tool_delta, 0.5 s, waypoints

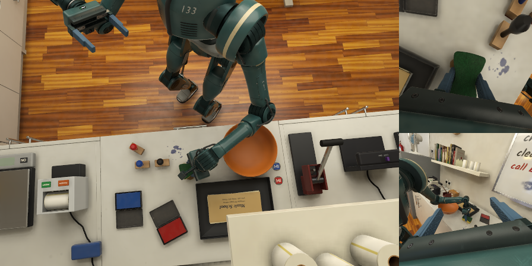R -263 647 406, 72 7 -69, -60 -42 -68, 110. L -34 1041 56, -29 95 -10, -34 -1 94, 46. Camera 1080, 0 98 20, 100 0 0

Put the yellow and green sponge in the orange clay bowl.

R500500500 L492486520500500500497
